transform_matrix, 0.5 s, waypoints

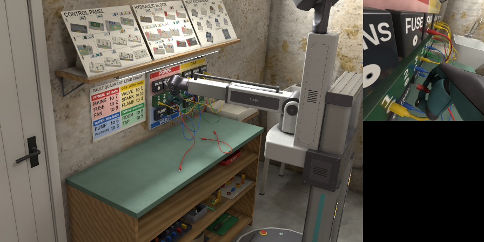R 829 -55 217, 46 4 -89, -9 -99 -9, 0, tips 19 35 105, 19 58 104, 7 33 74, -8 30 67, -17 31 60. Base. Camera -420 1893 1027, 48 -80 -37, -85 -52 2
matrix: 0.882 -0.091 0.463 0.829 -0.122 -0.992 0.037 -0.055 0.455 -0.089 -0.886 0.217; gripper: 0.000; thumb: 0.019 0.035 0.105; index: 0.019 0.058 0.104; middle: 0.007 0.033 0.074; ring: -0.008 0.030 0.067; little: -0.017 0.031 0.060
base: 0.000 0.000 0.000

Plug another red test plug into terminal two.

matrix: 0.881 -0.092 0.463 0.837 -0.123 -0.992 0.037 -0.056 0.456 -0.090 -0.885 0.217; thumb: 0.019 0.037 0.103; index: 0.020 0.054 0.101; middle: 0.007 0.034 0.077; little: -0.016 0.031 0.063
